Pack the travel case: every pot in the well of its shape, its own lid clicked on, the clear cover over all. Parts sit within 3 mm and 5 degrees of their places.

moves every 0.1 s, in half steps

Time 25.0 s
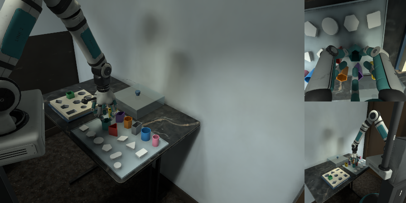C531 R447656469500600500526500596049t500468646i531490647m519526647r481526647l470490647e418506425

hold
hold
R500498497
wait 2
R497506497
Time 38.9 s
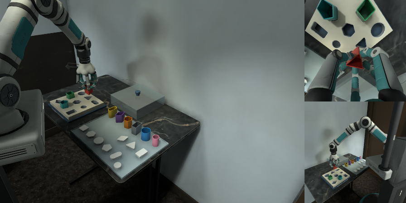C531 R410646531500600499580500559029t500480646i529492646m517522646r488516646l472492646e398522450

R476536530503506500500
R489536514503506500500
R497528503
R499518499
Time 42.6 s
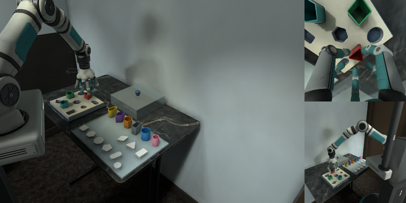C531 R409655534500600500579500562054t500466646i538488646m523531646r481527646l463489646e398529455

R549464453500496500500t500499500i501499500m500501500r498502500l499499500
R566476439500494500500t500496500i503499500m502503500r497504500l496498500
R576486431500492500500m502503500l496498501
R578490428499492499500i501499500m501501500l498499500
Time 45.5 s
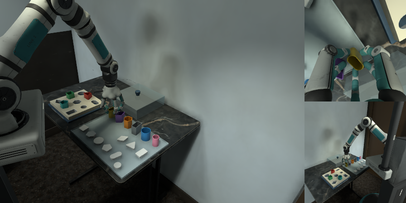C531 R451663497500600500569500572048t500466646i531490646m518525647r482525647l469490646e421520441

Rt500503500i496501500m497496500r503496500l504501500
Rt500499501i496501501m500499500r500499500l504501501
Ri496501501l504501501
Rt500499500i496502500m500501499r500501499l504502500
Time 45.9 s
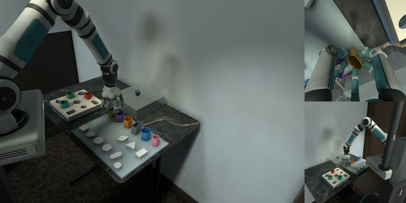C531 R451663497500600500569500572048t500465647i527491647m518524647r482524647l473491647e421520441

Ri494502500l506502500
Ri494502500l506502500
Ri495502500l505502500
Ri494502499r500501500l506502499
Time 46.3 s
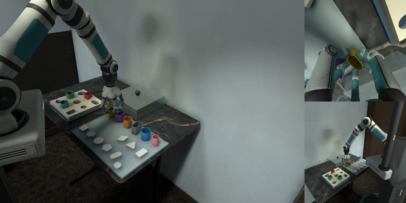C531 R451663497500600500569500572049t500465647i521493647m518525646r482525646l479493647e421520441

R499494499500498500500i494502499l506502499
R499478499500494500500t500502499i496501498m499498499r501498499l503501498
R497462500500488500500t500506498i492502495m496494497r504494497l508502495
R490458504500478500500t500509497i487504492m493490495r507489495l513504492
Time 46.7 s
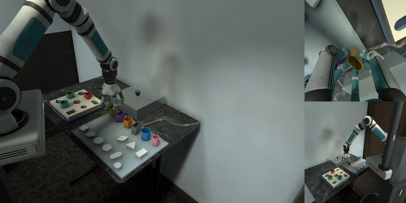C531 R451658497500600500564500577045t500467646i519494646m518524645r482524645l480494646e419518439

R482466510499468499500t500509497i486504492m492489495r508489495l514504492
R476474516499464499500m492491496
R475480520500462500500r508491496l514503493
R475484520500462500500r508492496
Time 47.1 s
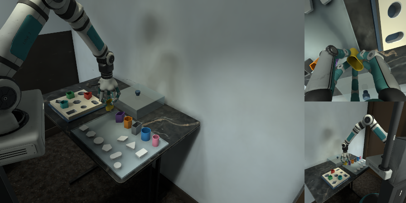C531 R446653501501600500541500591043t500468646i519494646m517523645r482523645l481495646e416515438

R473486521500464500500
R472488520500464500500
R471490522500462500500
R472492520501462501500
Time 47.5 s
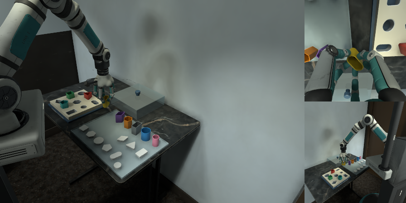C531 R440651506501600500515500599044t500468646i519494646m518523645r483523645l481495646e413515440

R472492520501464501500
R473492521500464500500
R472492523500464500500
R471492522500464500500
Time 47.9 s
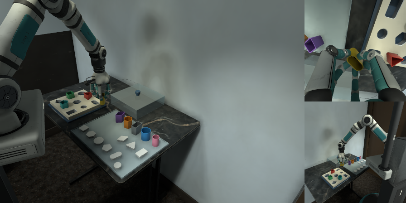C531 R434650511500600500488500599044t500468646i519494646m518523645r483523645l481495646e410516442

R471492522500464500500
R471494522500462500500
R471496522500462500500i487502493m491492495r509492495l514502493
R471498522501464501500
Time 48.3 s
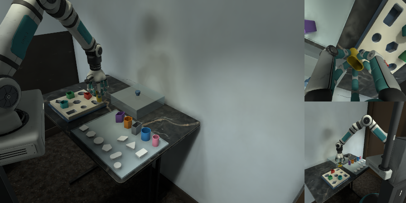C531 R428649516501600500461500592044t500468646i519494646m517523645r483523645l481494646e407517444

R472498520501464501500
R472502520500464500500
R473506521500464500500
R478516517500466500500
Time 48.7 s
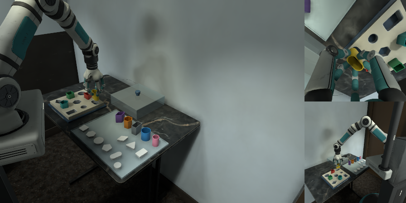C531 R422651521500600500438500578043t500468646i519494646m517523645r483523645l481494646e404519447

R483522511500468500500
R490520504501478501500
R497516500
R500508497501498499500
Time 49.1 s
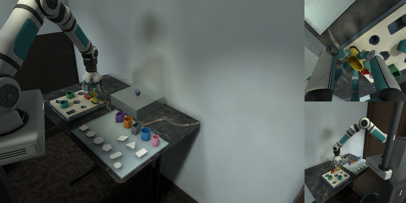C531 R421655523500600500428500570043t500468646i519494646m517523645r483523645l481494646e404522449

hold
hold
Ri487502494l514501494
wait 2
R499500499
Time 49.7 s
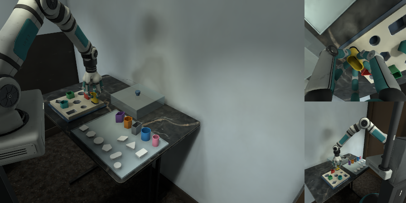C531 R421655522500600500428500569043t500468646i519494646m517523645r483523645l481494646e404523450

R497502500499504499500
R497506500
R499508499499502499500
R499508499
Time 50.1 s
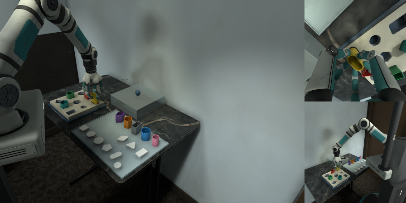C531 R420657523501600499429502571043t500468646i519494646m517523645r483523645l481494646e404524451

R499508499
R500508497
R500510497m490493495
R500510497
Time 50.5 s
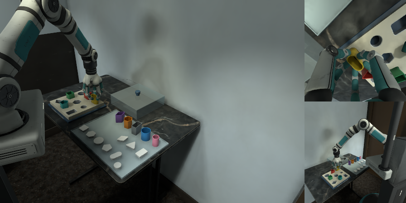C531 R421659523501600499429502571044t500468646i519494646m517523645r483523645l481494646e404525452

R499508499
R499508499
R499508499
R500506497
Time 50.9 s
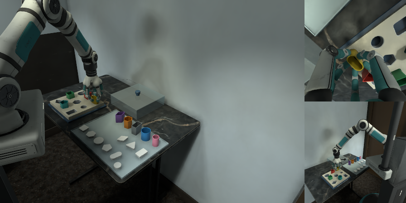C531 R420662523501600499429502571044t500468646i519494646m517523645r483523645l481494647e404527453

hold
hold
hold
R499498499t500504498i493501497m495496498r505496498l507501497
R499500499t500499500i499500500m500499500r500499500l501500500
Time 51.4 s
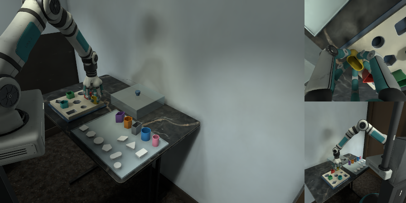C531 R421662523501600499429502571044t500467646i519494647m517523646r482523646l481494647e404527453

Ri501500500m500501500r500501500l499500500
Rm500501500r500501500
Rt500499500i501500500r500501500l499500500
R500496497m500501500r499501500l499499500
R499478496t500495500i505498500m503505500r497504500l495498500
R501458496501496501500t500494500i510496499m504508500r496507500l491497499
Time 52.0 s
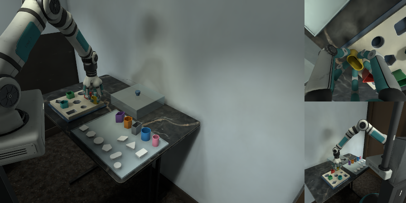C531 R421661523501600499429502571050t500464646i522493647m519525646r481525646l478493647e404526452

R513448484503488503500i512496500m503506501l489496500
R529454470501480501500t500499501i511496500m501502501r499503501l489496500
R548464454501474501500
R562476440500468500500i501499500l498499500
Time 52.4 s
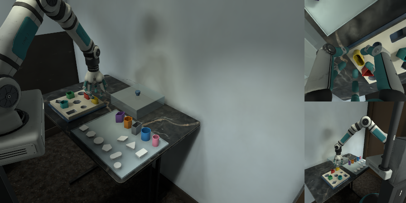C531 R426652517500600500420500561061t500460647i534489647m522530647r478531647l466489647e406519446

R571486433500464500500t500504500i499500500m499498500r502498500l501500500
R571490433500464500500t500503499i497501499m498497499r502497499l503501499
R570492431499464499500t500506498i492503498m495493498r505493498l508503498
R570494431499464499500t500501500i500501500m500499500r500499500l501500500
